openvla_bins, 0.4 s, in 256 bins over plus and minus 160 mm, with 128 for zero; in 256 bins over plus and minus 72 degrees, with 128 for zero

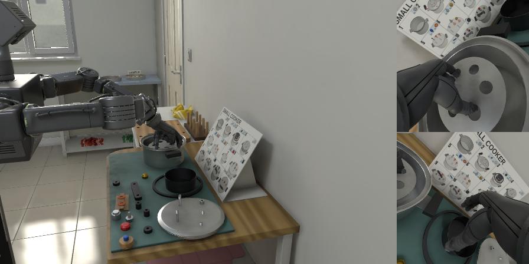R -121 56 1269, 0 94 33, 97 -8 25, 75, tips 13 -4 104, 20 83 105, 6 83 105, -8 34 55, -18 33 50. L -159 63 1468, 0 94 33, -100 -3 7, 34, tips 13 -6 104, 13 -68 105, 5 -38 53, -9 -35 47, -19 -35 42. Base. Camera 624, 0 -94 -33

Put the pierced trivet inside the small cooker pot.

128 128 128 128 128 128 237 128 128 128 128 128 128 128 128 128 128 128 128 128 128 128 128 153 137 128 128 128 59 128 128 128 128 128 128 128 128 128 128 128 128 128 128 128 128 128 128
